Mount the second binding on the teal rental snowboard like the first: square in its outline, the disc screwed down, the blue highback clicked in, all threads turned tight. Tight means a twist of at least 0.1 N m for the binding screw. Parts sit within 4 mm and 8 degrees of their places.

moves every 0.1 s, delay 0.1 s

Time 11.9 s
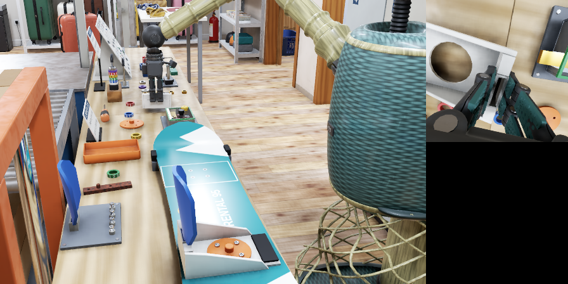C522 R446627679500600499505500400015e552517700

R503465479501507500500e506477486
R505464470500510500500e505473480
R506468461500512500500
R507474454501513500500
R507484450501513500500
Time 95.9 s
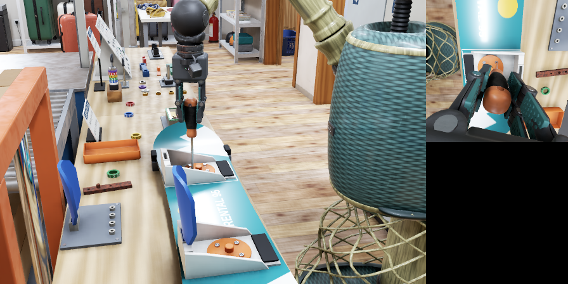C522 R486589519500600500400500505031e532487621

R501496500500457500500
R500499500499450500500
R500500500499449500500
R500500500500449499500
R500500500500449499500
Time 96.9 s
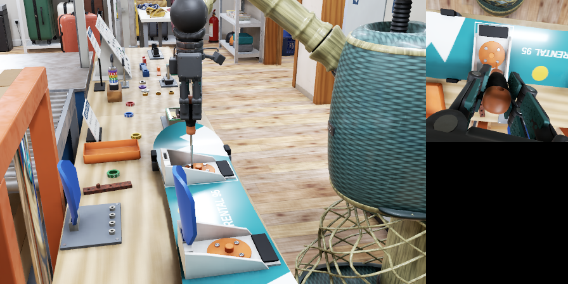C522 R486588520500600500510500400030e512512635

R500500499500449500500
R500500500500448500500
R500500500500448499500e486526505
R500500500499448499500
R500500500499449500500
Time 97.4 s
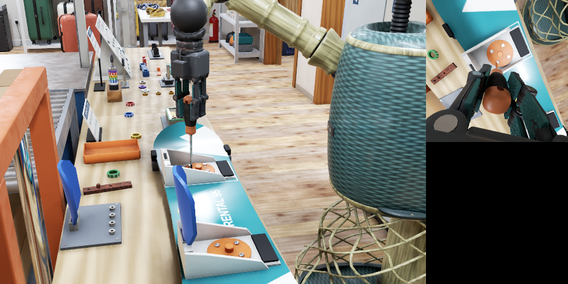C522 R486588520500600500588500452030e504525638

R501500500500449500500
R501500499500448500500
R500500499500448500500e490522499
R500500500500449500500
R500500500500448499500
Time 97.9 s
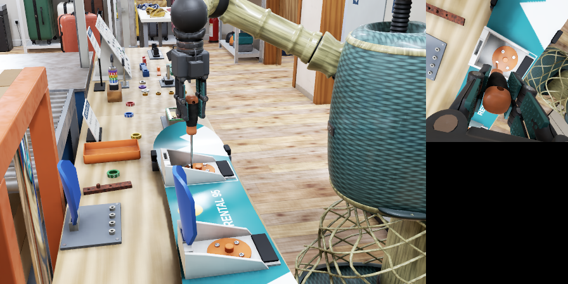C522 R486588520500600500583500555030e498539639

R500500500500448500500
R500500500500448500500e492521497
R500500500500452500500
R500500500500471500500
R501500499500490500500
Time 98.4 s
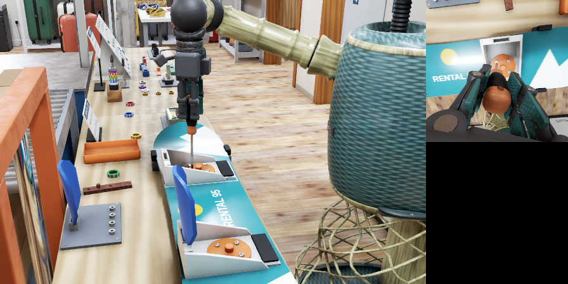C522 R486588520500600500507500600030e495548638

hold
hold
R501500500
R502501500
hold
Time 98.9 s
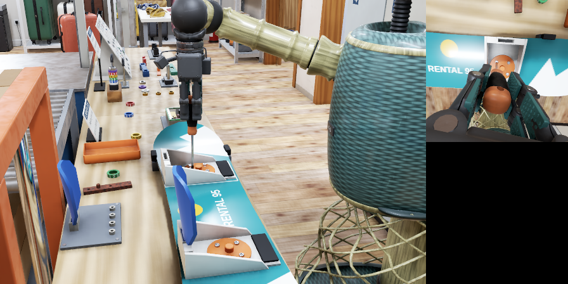C522 R486589520500600500504500600030e495548638

R500502499
R500506499
R500508500500503500500
R501506500500522500500
R501505500500542500500
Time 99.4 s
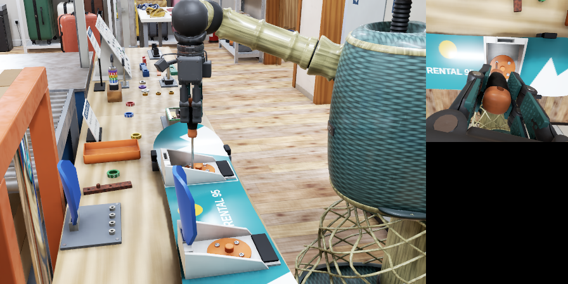C522 R486590520500600500517500598030e495547638

R501505499500551500500e505486501
R500505499501552500500e505486500
R500505499501553500500
R500505499500553500500
R501505499500553500500
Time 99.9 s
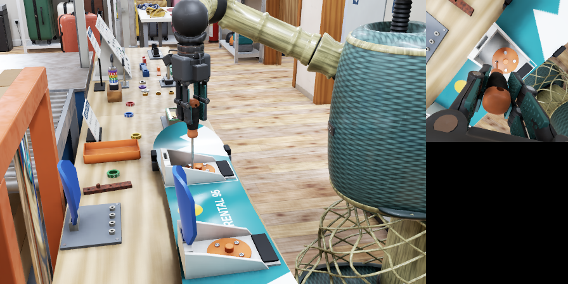C522 R486590519500600500591500541030e499537638

R500505499501553500500e508481499
R500505500501553500500e508482497
R500505500501553500500e509481497
R500505500501553499500
R500505500501553499500
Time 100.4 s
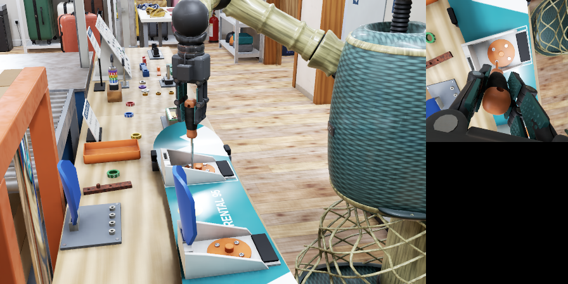C522 R486590519499600499589500455030e503529638

R501505499501553499500
R501505499501553499500
R501505500501553499500e512478492
R501505500501553499500e512479492
R501505500501553499500
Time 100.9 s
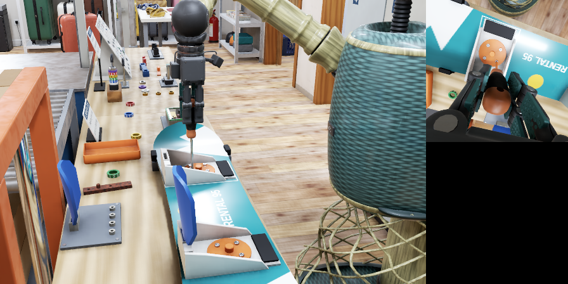C522 R486590519499600499501499400030e511513635

R500505500501553499500
R500505500501553499500
R501505500501553499500
R501505500501553499500
R501505500501553499500e519476483
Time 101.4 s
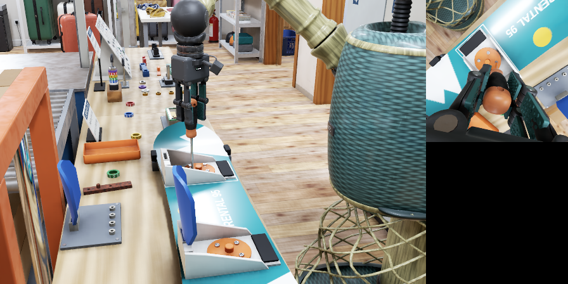C522 R486590519499600499417499445031e522498628

R500505500501552499500e520476481
R500505501501549499500e521477480
R501505501502531500500e514486485
R501505500502512500500e505495492
hold
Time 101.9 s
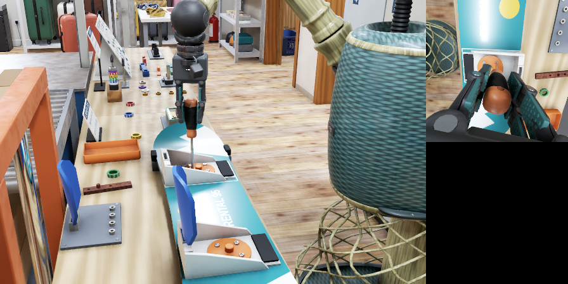C522 R486590519499600499400499508030e530489622

hold
R501499501500496499500
R501494500501489499500
R501494500501473499500
R500497499500457500500
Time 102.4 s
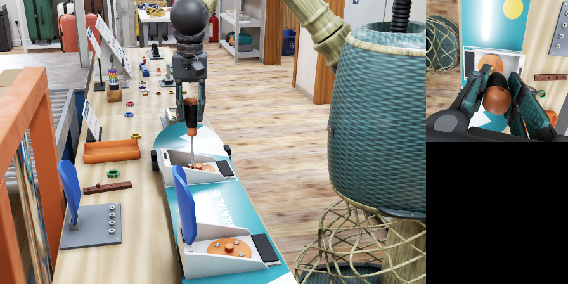C522 R486589519500600500401500488030e528491624

R499500500499450500500
R500500501499449499500
R500499500500448499500
R500500499500448500500
R500500500499449500500
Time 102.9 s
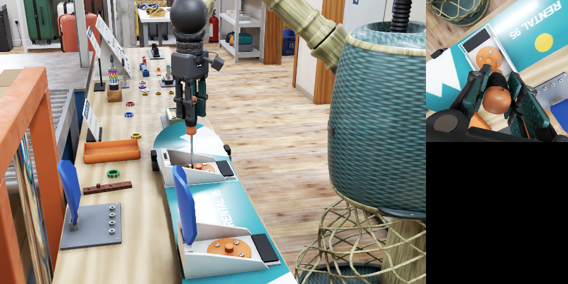C522 R486589519500600500454500411030e516505632

R501500500499449499500
R501500500500448499500e481528508
R500500500500448500500
R500500500500448500500
R500500500500449500500
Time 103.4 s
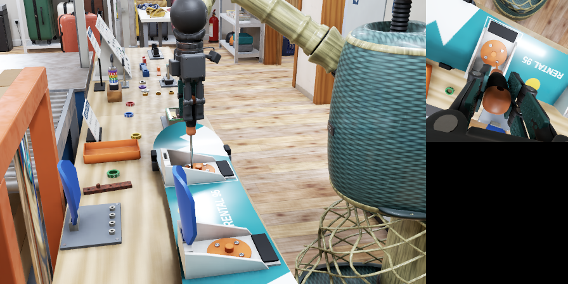C522 R486588520500600500549500413030e507519637

R500500499500449500500
R500500499500448499500e487526504
R500500500500448499500
R500500500499448499500
R501500500499448500500
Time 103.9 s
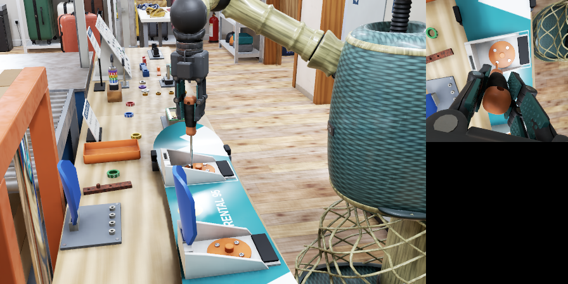C522 R486588519500600500600500492030e501532638

R501500500500449500500
R500500500500448500500
R500500500500448500500e491522499
R500500500500449500500
R500500500500449499500
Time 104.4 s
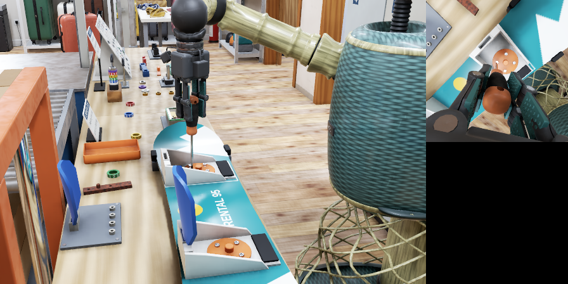C522 R486588520500600500562500578030e496543638

R500500500500448500500
R500499500500451500500e494518498
R501500500500470500500
R500500499500490500500
hold
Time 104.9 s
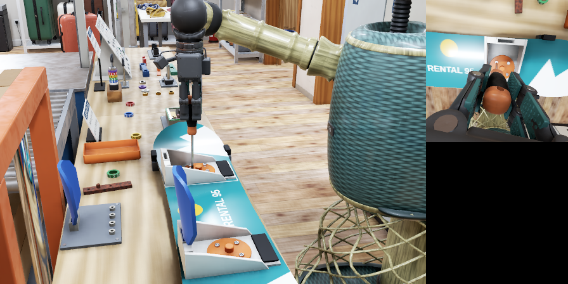C522 R486588520500600500501500600030e494550638

hold
R500502500
R500504500
R500506500
R501508500500504500500
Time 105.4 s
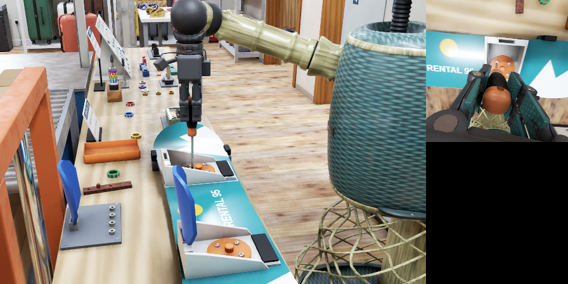C522 R486590520500600500501500600030e494551638

R501506500500522500500
R501505499500541500500
R501505499500550500500e504488500
R500505499500553500500
R500505499500553500500
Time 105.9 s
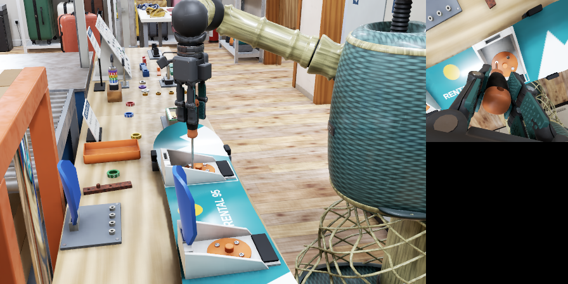C522 R486590519500600500567500574030e496544638

R500505499500553500500
R500505499500553500500
R500505500501552500500e507483500
R500505500501553500500e507483498
R500505500501553500500e508481497
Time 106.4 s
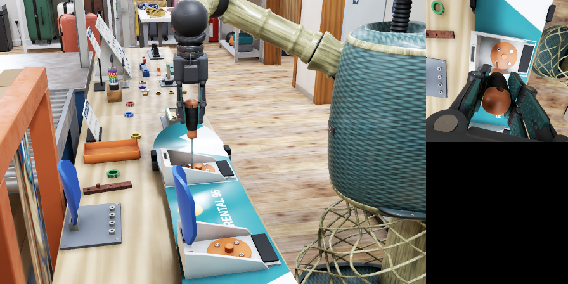C522 R486591519500600499599500485030e500533638

R501505499501552500500e509480496
R501505499501553500500e510479495
R500505499501553499500e510478494
R500505500501553499500e511478494
R501505500501553499500e512478494
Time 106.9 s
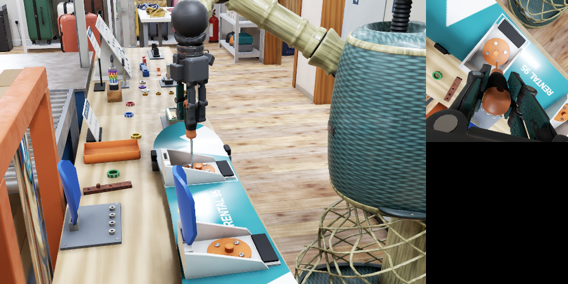C522 R486591519499600499542500409030e506521637

R501505499501553499500e513478493
R501505499501552499500e513477491
R500505499501553499500e514477491
R500505500500554500500e515476491
R500505500500552500500
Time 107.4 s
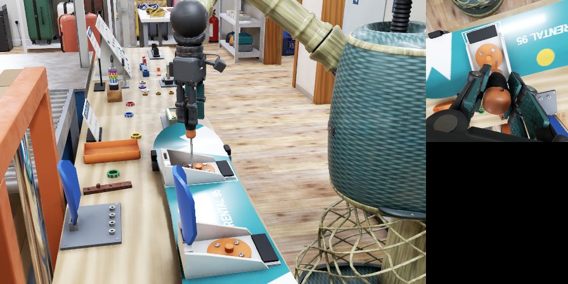C522 R486590519500600500446500416030e514508632

R500505500500552500500
R500505499501553500500
R500505500501554500500
R500505500501549500500
R500505500501531500500
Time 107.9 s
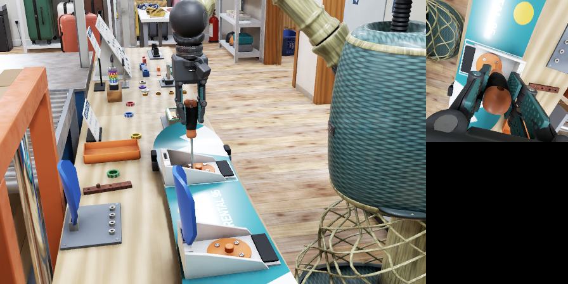C522 R486590519500600499400500496030e526493625

hold
R500505500501502500500
hold
R501504501
R500499501501496500500
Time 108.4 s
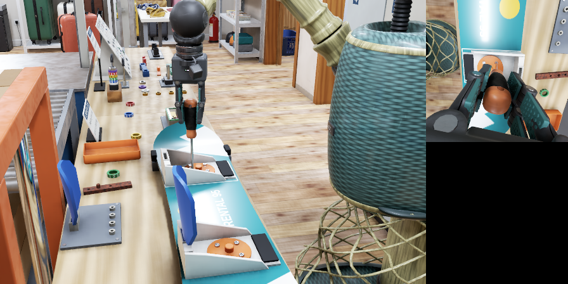C522 R486590519500600499400500506030e527491623

R500494501501490500500
R500494500500473500500
R501497499500457500500e479524516
R500500500500450499500
R499500501500449499500
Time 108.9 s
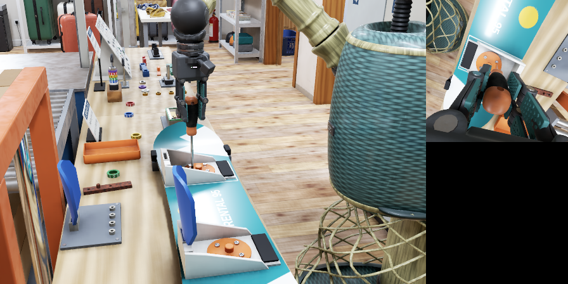C522 R486589519500600500413500450030e520500629

R500499500499448500500
R501500499499448500500
R500500500500448499500
R500500500500448499500
R500500500500448500500
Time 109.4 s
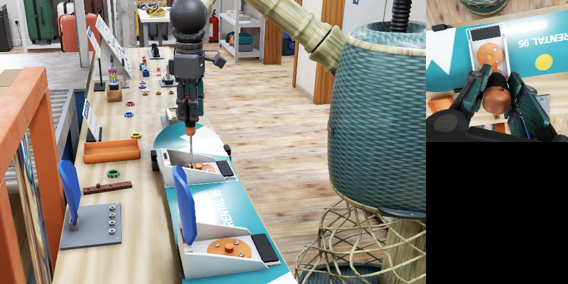C522 R486589519500600500494500400030e510514635

R500500500500449500500e485526506
R500500500500449500500
R500500500500449499500
R501500499500448499500
R500500499499448500500
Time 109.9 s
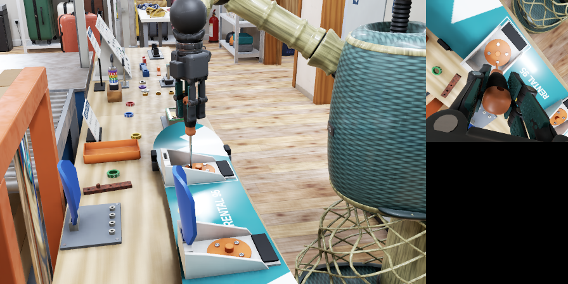C522 R486589519500600500580500439030e503527637

R500500500499449500500e489524503
R500500501500449500500
R500500500500448500500
R500500499500448499500
R500500500500449499500e491521499
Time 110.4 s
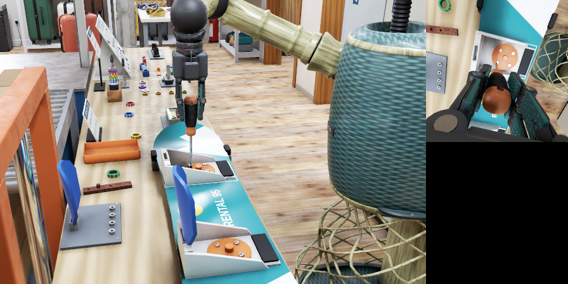C522 R486589519500600500597500523030e499537639

R500500500500448500500
R500500500500449500500
R501500500500448500500
R501500500500448500500e494519498
R500500500500452500500
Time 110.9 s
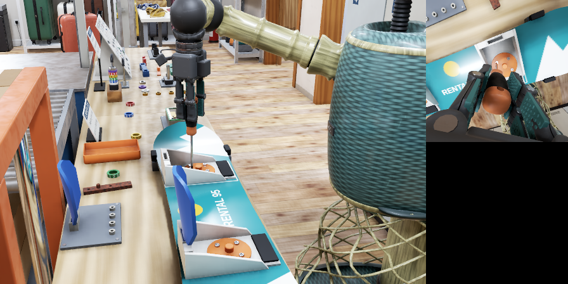C522 R486589520500600500535500594030e495546638

R500500500500470500500
hold
R501499499
hold
hold
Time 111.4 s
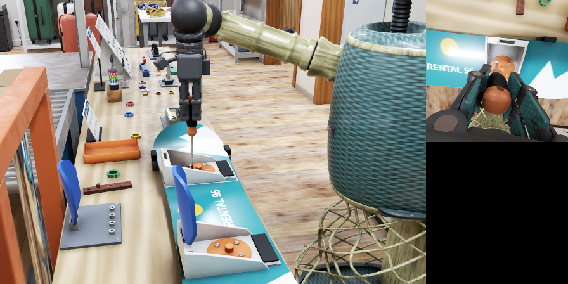C522 R486589519500600500500500600030e494551637

hold
R500501500
R500503501
R500507501
R501509500500503500500
R501506500500522500500
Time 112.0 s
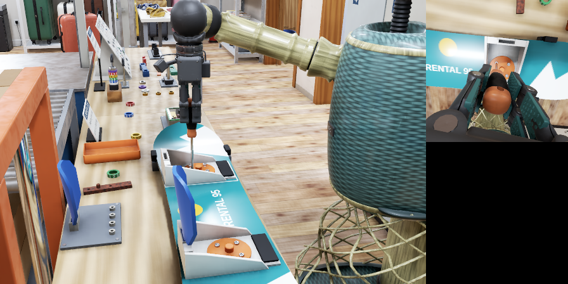C522 R486591520500600500502500600030e493552638

R501505500500542500500e503491503
R500505499500550500500e503490501
R500505499500552500500e504488501
R501505499500553500500
R501505499500553500500
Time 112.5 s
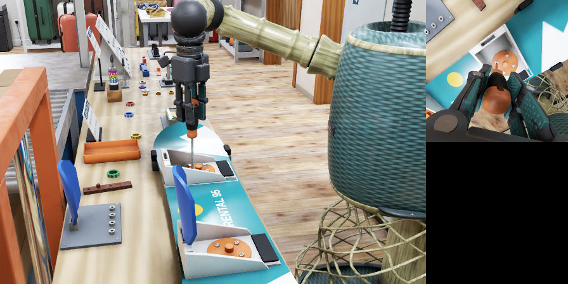C522 R486591520500600500579500562030e496544638

R500505499500553500500
R500505499501553500500e507482500
R500505500501552501500e507483499
R500505500501553500500e508482499
R500505500501553500500e509480498
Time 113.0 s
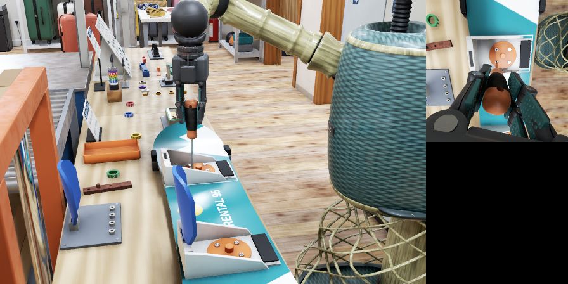C522 R486591519500600499597500478030e499536639

R500505499501553500500e509479496
R500505499501553500500e509479495
R500505499501553500500e510478495
R500505500501553500500e511478494
R500505500501552500500
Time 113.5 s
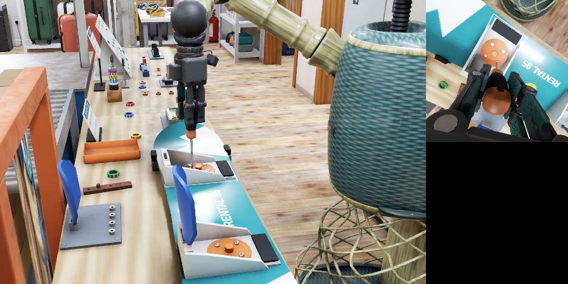C522 R486591519500600499525500403030e506522637

R500505500501553500500
R500505499501553500500
R500505499501553500500
R500505500501553500500e515477490
R500505500500552500500
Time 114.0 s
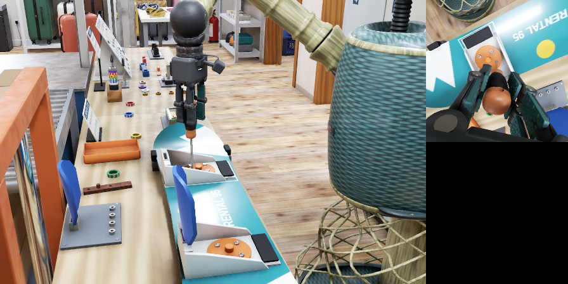C522 R486591519500600500440500420030e513510633

R500505500501553500500
R500505500501553500500
R500505500501550500500
R500505500501532500500
hold
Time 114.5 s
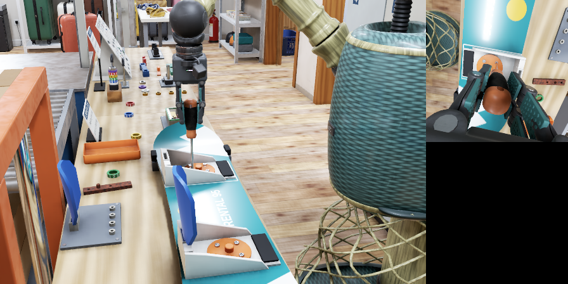C522 R486591519500600499400500502030e524495626

R500505500501502500500
hold
R500504501
R500499501501496500500
R500494501501489500500
R500494500501473500500e488514509
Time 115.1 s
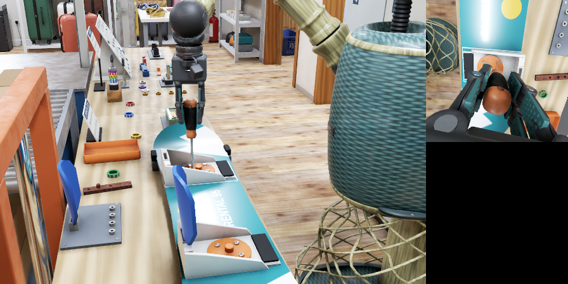C522 R486591519500600499400500501030e524495626

R500497499500457500500
R499500500500450500500
R500500500499449500500
R501499500499449499500
R500500500500449499500
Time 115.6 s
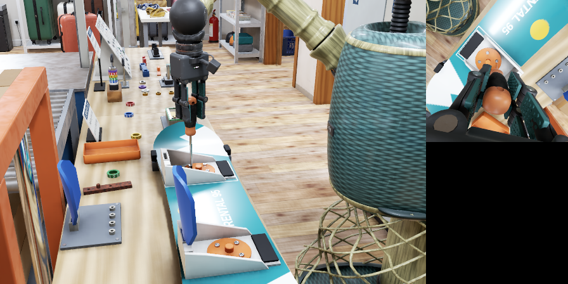C522 R485589519500600500427500432030e516506632

R500501500500448500500e482527508
R501500499500448500500
R500499500500449500500
R500500500500448499500
R500500500500448499500
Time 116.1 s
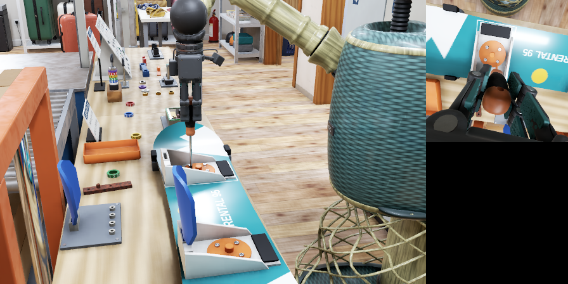C522 R485589519500600500525500403030e506522637

R500500500499449500500e487526504
R500500500499448500500
R500500500500448499500
R500500499500449499500
R501500499500449500500
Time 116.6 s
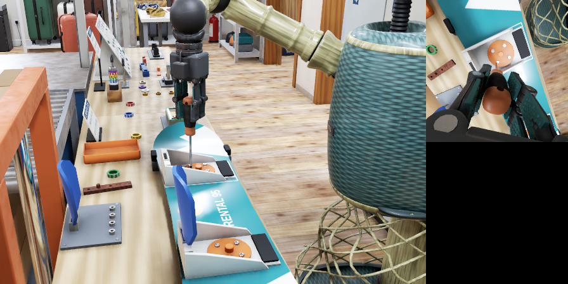C522 R485589520500600500595500468030e500535638

R500500501500448500500e491522500
R500500500500448500500
R500500500500449500500
R501500500500449500500
R501500500500448499500e493520498
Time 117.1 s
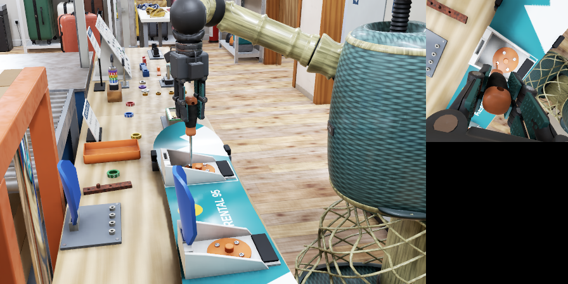C522 R485589520500600500580500560030e496545638

R500500500500448499500
R499500499500449500500
R500499499500452500500
R501500500500469500500e496513498
hold
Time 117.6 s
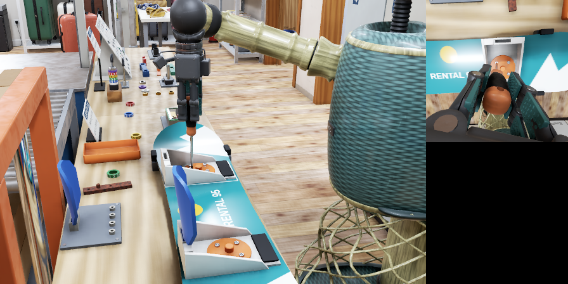C522 R485589520500600500506500600030e493552637

hold
R501499499500500500500
hold
R500501500
R501503500
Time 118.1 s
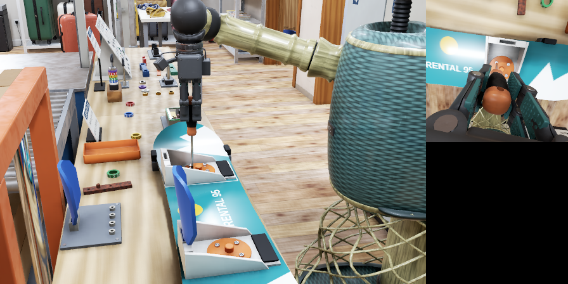C522 R485589520500600500496500600030e493554637

R501506500
R500509500500503500500
R500506500500521500500
R501505500500540500500
R501505500501548500500
